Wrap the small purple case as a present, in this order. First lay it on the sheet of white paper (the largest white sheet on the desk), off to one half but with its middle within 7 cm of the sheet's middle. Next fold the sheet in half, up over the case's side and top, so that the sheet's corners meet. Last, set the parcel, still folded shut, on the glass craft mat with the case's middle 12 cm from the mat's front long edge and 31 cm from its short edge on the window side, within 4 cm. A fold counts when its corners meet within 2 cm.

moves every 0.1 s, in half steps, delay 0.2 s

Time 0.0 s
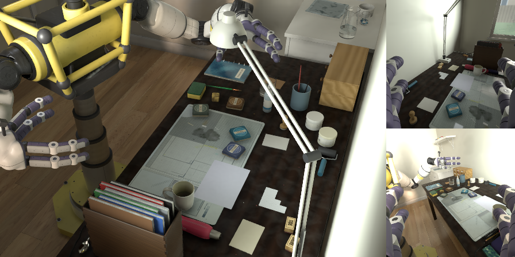C540 R392720521577510563562512422202t529383735i529616735m471616735r471384735e283810517 L550723641500507400400497500201t529617735i529383734m471383734r471617734e507789808

hold
R500500500 L500498500
L500494500
Re500496510 L500488500e500488500
R500502500e500492516 L500482500e498480501
Re498490520 L500476500e498474501
Re496488521 L500476500e498472501
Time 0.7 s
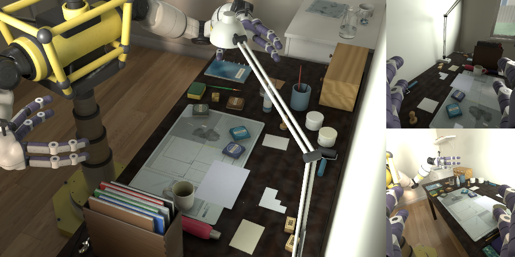C540 R392720521577509563562512422202t529383735i529616735m471616735r471384735e284810519 L550721641500507400400497500201t529617735i529383734m471383734r471617734e507787808

Re497486522 L500470500e498468501
Re497482525 L498464501e498464501
Re495480526 L500460500e500460500
Re495478529 L500458500e500458500
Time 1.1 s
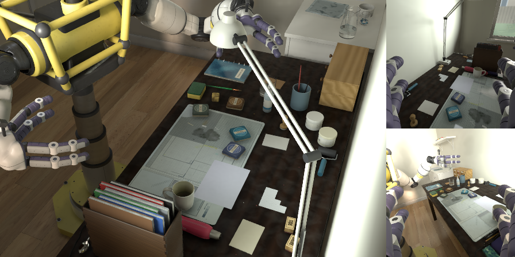C540 R392720522577509563562512422202t529383735i529616735m471616735r471384735e283807524 L550716641500507400400497500201t529617735i529383734m471383734r471617734e507780808

Re497476528 L500458500e500456500
Re494474528 L500456500e501454502
Re494474528 L500454500e501454502
Re495474526 L500456500e501456502
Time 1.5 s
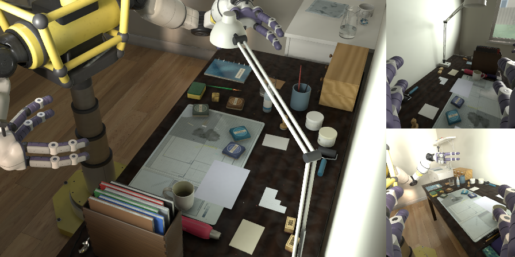C540 R392720521577509563562512422202t529383735i529616735m471616735r471384735e283803530 L550705641500507400400497500201t529617735i529383734m471383734r471617734e507771808

Re494472525 L500458500e500458500
Re494472525 L500458500e500458500
Re494470525 L500458500e499458498
R500500500e495470526 L500462500e497460500
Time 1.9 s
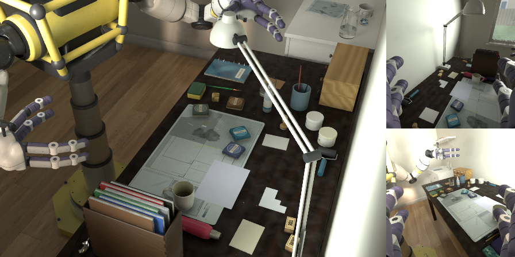C540 R392720521577509563562512422202t529383735i529616735m471616735r471384735e282798536 L550698641500507400400497500201t529617735i529383734m471383734r471617734e507762808

Re496470524 L500466500e494464499
Re495476519 L500470500e497470500
Re495480514 L500474500e500474500
R500498500e497484510 L500480500e500480500
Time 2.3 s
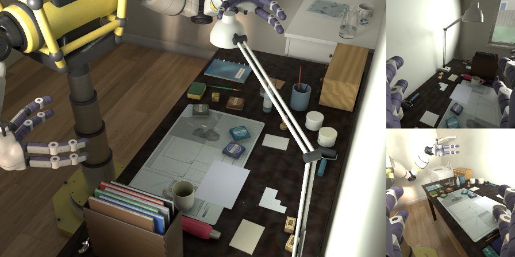C540 R392720521577509563562512422202t529383735i529616735m471616735r471384735e281793542 L550690641500507400400497500201t529617735i529383734m471383734r471617734e507755808

Re499488506 L500486500e500486500
L500490500e500492500
hold
hold
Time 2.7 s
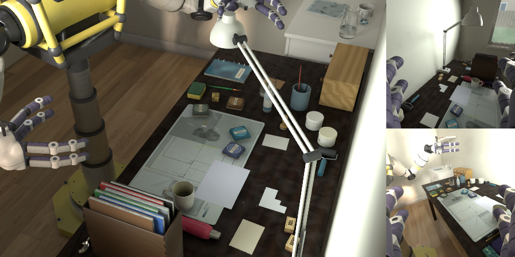C540 R392720522577509563562512422202t529383735i529616735m471616735r471384735e281791544 L550686641500507400400497500201t529617735i529383734m471383734r471617734e507751808

hold
R512514499500504503500t500508500i500492500m500492500r500508500
R524528499498508504500t500512500i500488500m500488500r500512500
R533536500498510504500t500511500i500489500m500489500r500511500
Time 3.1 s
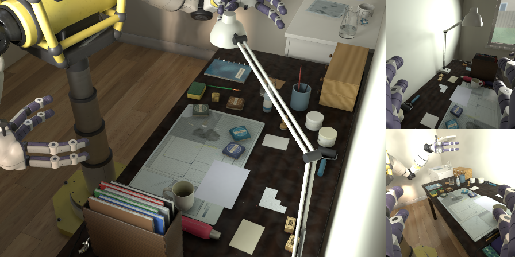C540 R393721521578510562561513422202t529385735i529614735m471614735r471386735e281791544 L550686641500507400400497500201t529617735i529383734m471383734r471617734e507751808

R534538499497512505500t500508499i500490499m500490499r500511499
R534540499498514507500t500506500i500489500m500489500r500511500
R534540499498514507500t500505500i500489500m500489500r500511500
R534538499498514507500t500506500i500488500m500488500r500512500
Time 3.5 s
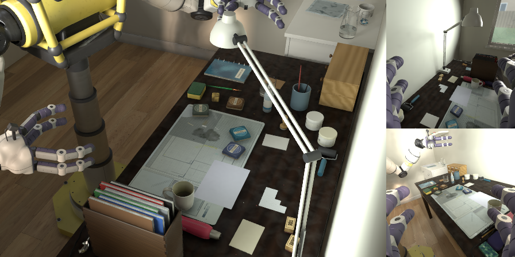C540 R400729521582514556555513417173t529399734i529598735m471598735r471402735e281793549 L550686641500507400400497500201t529617735i529383734m471383734r471617734e507751808

R533538497497512505500t500507500i500489500m500489500r500511500e507512528
R533538497497512505500t500508500i500489500m500489500r500511500e508514529 L500500500
R534538499498512507500t500509500i500488500m500488500r500512500
R534540499498514507500t500509500i500488500m500488500r500512500
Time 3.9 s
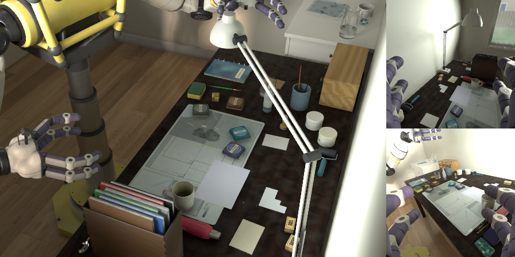C540 R407737520585518549547514413151t529408735i529584735m471584735r471416735e282795554 L550686641500507400400497500201t529617735i529383734m471383734r471617734e507751808

R534540499498514507500t500509500i500488500m500488500r500512500
R533540497498516507500t500509500i500488500m500488500r500512500
R535538496496516508500t500510500i500488500m500488500r500512500
R533536497496516508500t500510500i500488500m500488500r500512500
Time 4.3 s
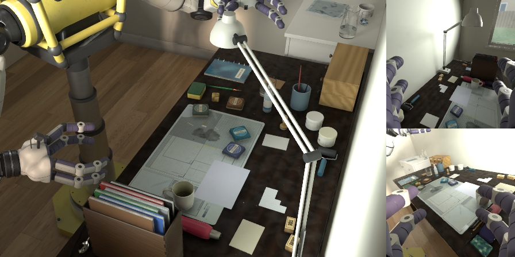C540 R415746520588523541538515409124t529420735i529569735m471569735r471431735e282797560 L550686641500507400400497500201t529617735i529383734m471383734r471617734e507751808

R533538497496518508500t500510500i500488500m500488500r500512500e507512532
R532540495496520508500t500511500i500488500m500488500r500512500
R532540495496522511500t500512500i500488500m500488500r500512500
R532538493494524512500t500512500i500495500m500495500r500505500
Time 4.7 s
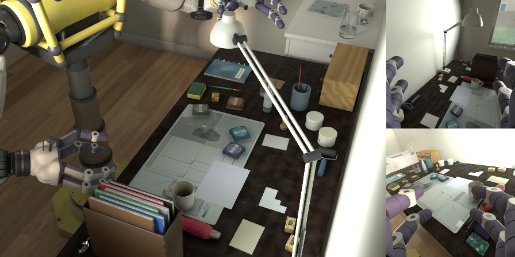C540 R422754518591528530527514405096t529433735i529555735m471555735r471446735e283800565 L550686641500507400400497500201t529617735i529383734m471383734r471617734e507751808

R531534494494526512500t500512500i500495500m500495500r500505500
R528532493494526512500t500512500i500497500m500497500 L500500500
R524530492494528512500t500502499i500494499m500494499r500506499
R521526491495528514500t500511497i500480495m500480495r500519495
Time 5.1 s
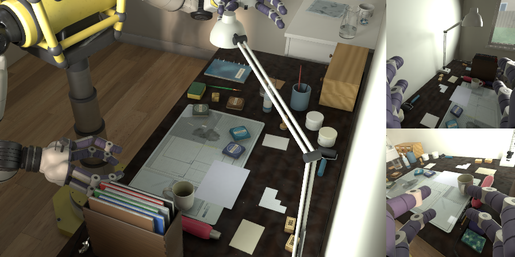C540 R429762516592537514510512401073t529449735i529547735m471547735r471453735e284802571 L550686641500507400400497500201t529617735i529383734m471383734r471617734e507751808

R517520492495528514500t500504499i500495499m500495499r500505499e525512532
R513516490494526512500t500514498i500486497m500486497r500514497e531512529
R513516490494526512500t500498502i500511503m500511503r500489503
R513516490495526514500
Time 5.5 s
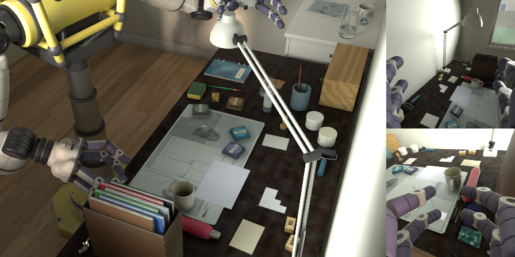C540 R432767513589545494490509401052t529458733i529535732m471535732r471465732e288804578 L550686641500507400400497500201t529617735i529383734m471383734r471617734e507751808

R513514490495526514500
R513516490495526514500
R514514489494526512500
R514516489495526514500
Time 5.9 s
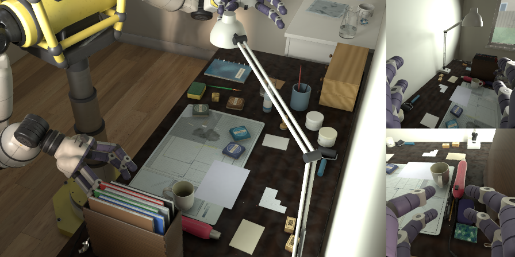C540 R435771510582553477471503404065t529454735i529545735m471545735r471455735e296806583 L550686641500507400400497500201t529617735i529383734m471383734r471617734e507751808

R513516490495526514500
R513516490495526514500
R515514490494524512500
R514514492494520512500
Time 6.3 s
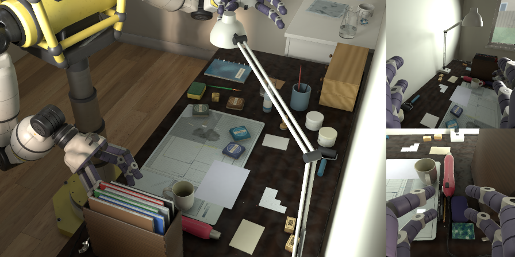C540 R437775507571558460453497412065t529454735i529545735m471545735r471455735e307808589 L550686641500507400400497500201t529617735i529383734m471383734r471617734e507751808

R509510495497516510500
R503504498
R502502499
R499502498500500500500
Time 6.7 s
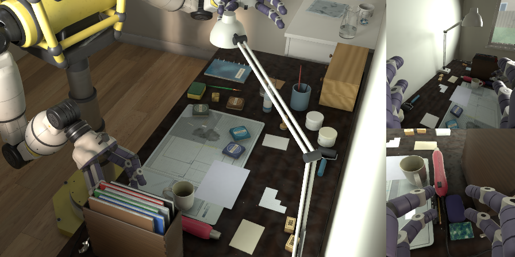C540 R438777506562561451444491418065t529454735i529545735m471545735r471455735e316808592 L550686641500507400400497500201t529617735i529383734m471383734r471617734e507751808

R500500500
hold
hold
hold
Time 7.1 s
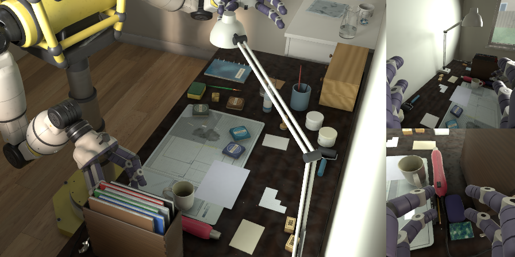C540 R438777506562561451444491418065t529454735i529545735m471545735r471455735e316809592 L550686641500507400400497500201t529617735i529383734m471383734r471617734e507751808

R503518485
R507534469
R507542464
R507540469e479500496
R505536481e480500503
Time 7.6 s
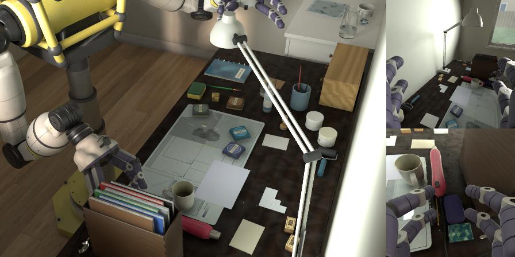C540 R440782501562562451444491418065t529454735i529545735m471545735r471455735e314808591 L550686641500507400400497500201t529617735i529383734m471383734r471617734e507751808

R504534489e482500509
R504534492e484500512
R504530492i500503500e485500510
R501520494502500499500e489500506
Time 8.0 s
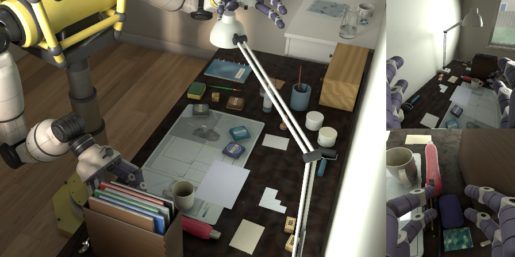C540 R441788499561561450444490418063t529454735i529543735m471545735r471455735e311809592 L550686641500507400400497500201t529617735i529383734m471383734r471617734e507751808

Ri500504500e493500501 L500500500
Rt500505500i500495500m500494500r500505500
hold
Rt500505500i500495500
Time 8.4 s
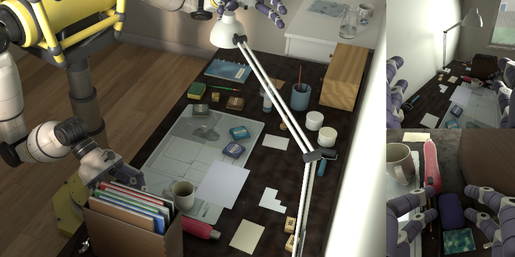C540 R441790498561561449443490419063t529454735i529543735m471545735r471456734e310808594 L550686641500507400400497500201t529617735i529383734m471383734r471617734e507751808

Rt500505500i500496500m500500499r500505500
Rt500505500r500505500
Rt500503499i500495499m500493499r500505499
Rt500511497i500482495m500478495r500518495
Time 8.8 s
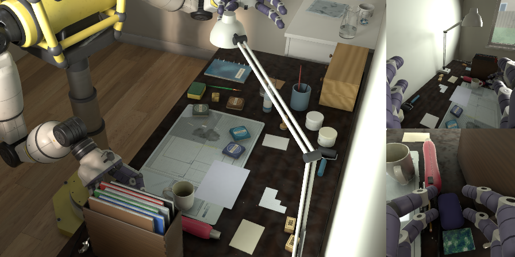C540 R441791498562561450443491418048t529463735i529536735m471543735r471459735e310809594 L550686641500507400400497500201t529617735i529383734m471383734r471617734e507751808

R499504498t500520493i500470489m500465489r500531489 L500500500
Rt500521492i500470488m500462487r500536487
Rt500490503i500516505m500497501r500505500
hold
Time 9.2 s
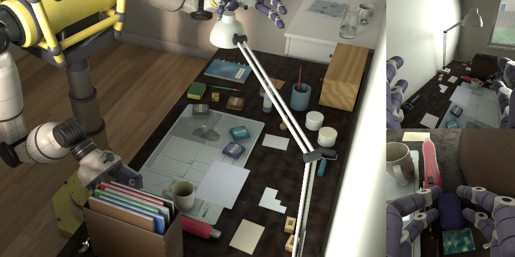C540 R441791498562561451443491418010t529479729i529514727m471538733r471460735e310808593 L550686641500507400400497500201t529617735i529383734m471383734r471617734e507751808

Rt500484506r500506500
Rm500495500r500507499
Rm500493499r500508499
Ri500503500m500492499
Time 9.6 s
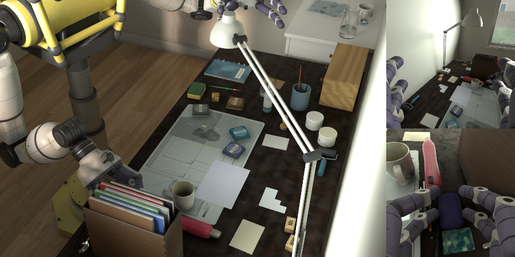C540 R441791498562561451443491418043t529465734i529533734m471540736r471461735e310808593 L550686641500507400400497500201t529617735i529383734m471383734r471617734e507751808

R502492499m500491498r500508498
R501470502m500490498r500509498
R502446506i500502500m500490498r500510498
R504430512m500490498r500510498e544498468
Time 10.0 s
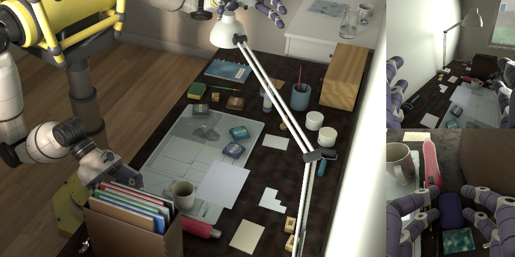C540 R441787498562561450443491418046t529464735i529536734m471539736r471461735e311809592 L550686641500507400400497500201t529617735i529383734m471383734r471617734e507751808

R513422526i500499500m500489497e558496470
R522418541i500499500r500511497e574494475
R537420554m500488497e589492484
R552426561m500488497r500512497e598488489
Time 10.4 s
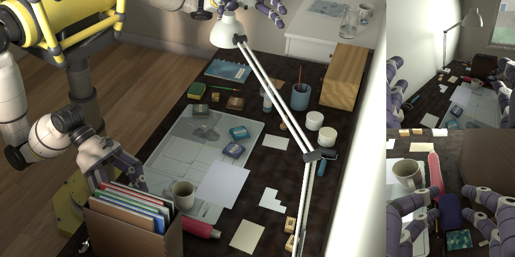C540 R443774503562561451443491418046t529464735i529536734m471539735r471461736e322808588 L550686641500507400400497500201t529617735i529383734m471383734r471617734e507751808

R571448559r500513496e597486498
R589470552m500487496e588486505
R601490548502496499500m500486496r500514496e577486511
R603500544e565486515
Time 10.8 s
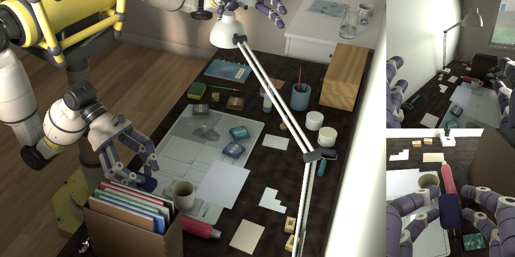C540 R459763516561562450443490419046t529464735i529536734m471538735r471461735e341805587 L550686641500507400400497500201t529617735i529383734m471383734r471617734e507751808

R603504544m500486496r500515496e559486517
R604504543500496497500m500485496e555484518
R604504543r500516495e555482518
R602506542500494497500m500484496e554482517
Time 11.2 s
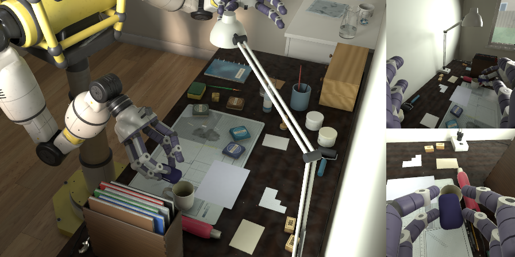C540 R477763524561562451444491418046t529464735i529536734m471538735r471461735e355802591 L550686641500507400400497500201t529617735i529383734m471383734r471617734e507751808

R603506544r500517495e554480517
R600506541m500483495e549480507
R597510543500496497500r500518495e535480473
R590520544e527484469
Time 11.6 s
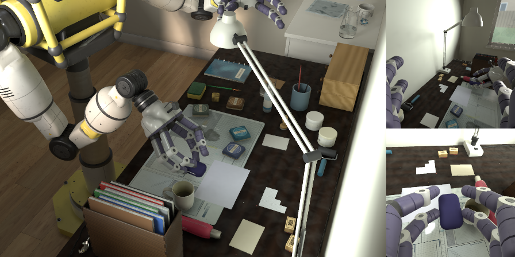C540 R498765532562562452445491417046t529464735i529536734m471538735r471461735e367797594 L550686641500507400400497500201t529617735i529383734m471383734r471617734e507751808

R576530539m500482495r500519494e518490491
R564538539500494497500
R551542536m500481495r500520494
R544548534e493504508
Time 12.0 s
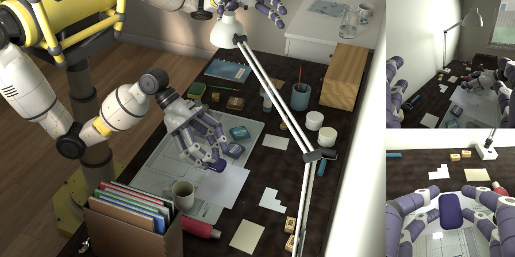C540 R516771542562562452445490417046t529464735i529536734m471538735r471462735e373794592 L550686641500507400400497500201t529617735i529383734m471383734r471617734e507751808

R540552535m500480494r500521494e486504475
R537556534e487504470
R531552529r500522494e490504490
R527544527m500479494r500522493e495504507
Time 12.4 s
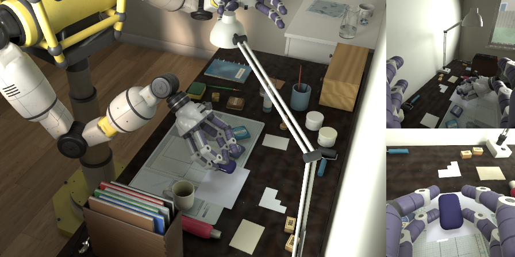C540 R523780548562561452446490417046t529464735i529536734m471538735r471462735e373794590 L550686641500507400400497500201t529617735i529383734m471383734r471617734e507751808

R518528516
R508512507r500523493
Rm500478493
Rr500524493
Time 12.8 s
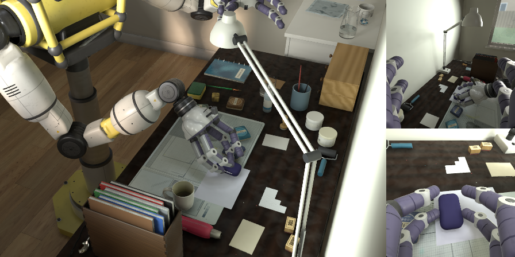C540 R527786551563561452446490416046t529464735i529536734m471538735r471462735e372795592 L550686641500507400400497500201t529617735i529383734m471383734r471617734e507751808

Rm500477493
Rr500525492
Rm500477493
R497504500499500498500m500476493
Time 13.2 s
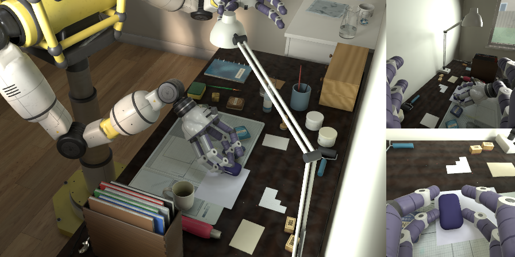C540 R527786552564561453447491416046t529464735i529536734m471538735r471462735e372795591 L550686641500507400400497500201t529617735i529383734m471383734r471617734e507751808

R497508500499500496500r500526492
R496512501498498494500
R497512500497498492500m500475492r500527491
R496510498t500487500i500512500m500488494r500514493
Ri500513500m500491495r500511494
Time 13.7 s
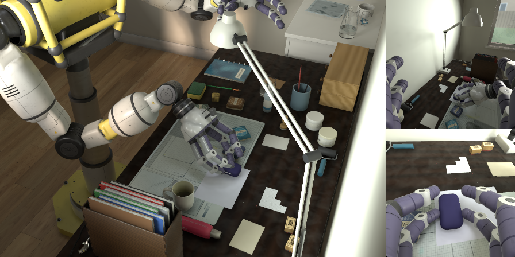C540 R527788552565559453447492416046t529464735i529536734m471538735r471462735e368797591 L550686641500507400400497500201t529617735i529383734m471383734r471617734e507751808

R500500500m500493495r500509494
Rm500494497r500507496
Rm500496498r500505498
Rm500497499r500503499
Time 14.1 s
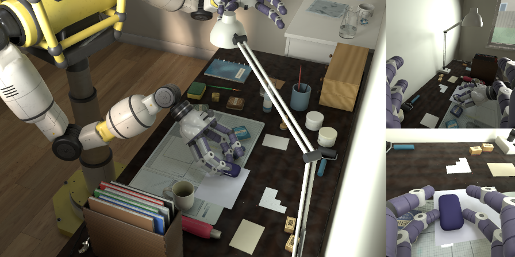C540 R526789551567558453447492416071t529452735i529548735m471539732r471462732e367797591 L550686641500507400400497500201t529617735i529383734m471383734r471617734e507751808

Rm500499500r500501500
Rm500500501r500499501
Rm500502501r500498501
Rm500503501r500496502
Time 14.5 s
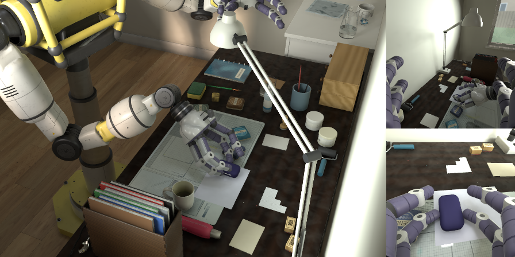C540 R526789551567558453447492416072t529452735i529549734m471541732r471461732e367797591 L550686641500507400400497500201t529617735i529383734m471383734r471617734e507751808

Rm500505501r500495502
Rm500506501r500493502
R500488500m500505501r500494501
R500466500
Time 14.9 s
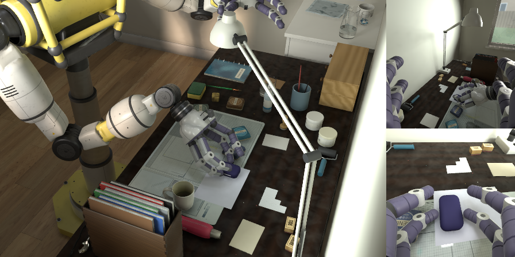C540 R526789551567558453447492416072t529452735i529549734m471545734r471456734e367797591 L550686641500507400400497500201t529617735i529383734m471383734r471617734e507751808

R499454498501494502500e516490482
R498462497502482506500
R497478492505472509500
R497492492507468512500
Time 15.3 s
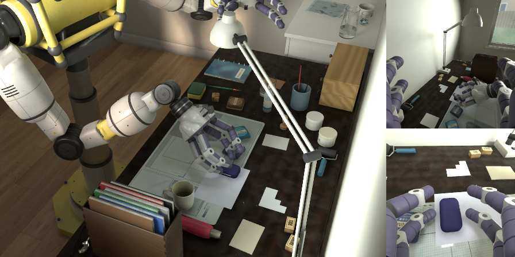C540 R526782552568558455450492414072t529452735i529549734m471548734r471452734e369796588 L550686641500507400400497500201t529617735i529383734m471383734r471617734e506751808

R498494491507464512500
R498498491508462514500
R497498490508462514500e508480425
R495498491508464514500e512476427
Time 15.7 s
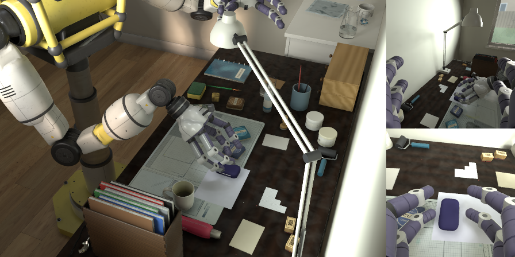C540 R526780551571565473472492404072t529451735i529549734m471548734r471452734e370793576 L550686641500507400400497500201t529617735i529383734m471383734r471617734e507751808

R498496491508464514500
R498496491510464513500
R498498491507462512500
R497500490506462511500
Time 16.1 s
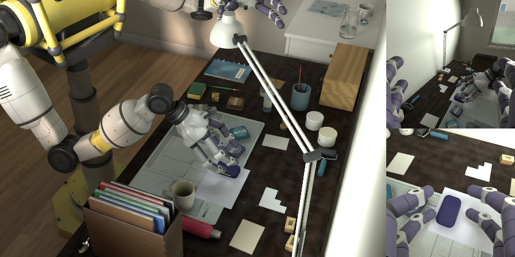C540 R525780551569572494497495400072t529451735i529549734m471548734r471451734e373788563 L550686641500507400400497500201t529617735i529383734m471383734r471617734e507751808

R500500490505462509500
R499502488503462508500
R497504487502462506500
R497504487501462504500
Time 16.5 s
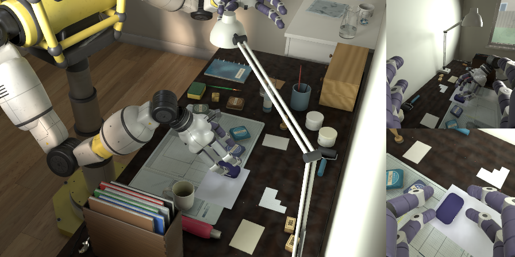C540 R525780550563577515524498403072t529451735i529549734m471548734r471451734e377781552 L550686641500507400400497500201t529617735i529383734m471383734r471617734e507751808

R497506487500462503500
R497506487500462503500
R499506488500462503500
R499504488498462501500
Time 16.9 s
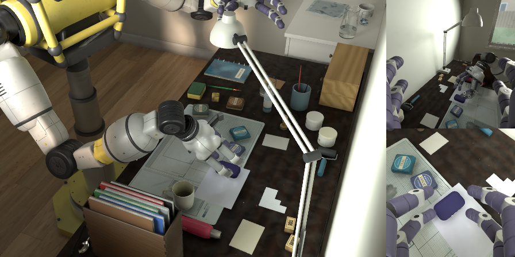C540 R524781549554578531550499414072t529451735i529549734m471548734r471451734e380775543 L550686641500507400400497500201t529617735i529383734m471383734r471617734e507751808

R497506490497464502500
R497504490497464502500
R500504490498464504500
R500504490498464504500
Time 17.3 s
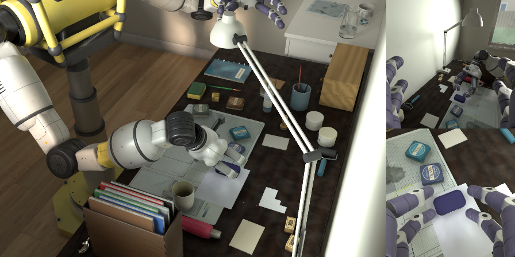C540 R523782547543579543572499431072t529451735i529549734m471548734r471451734e385766536 L550686641500507400400497500201t529617735i529383734m471383734r471617734e507751808

R501508492500466503500
R499512493498468501500
R499526493498478501500
R499538496497490502500
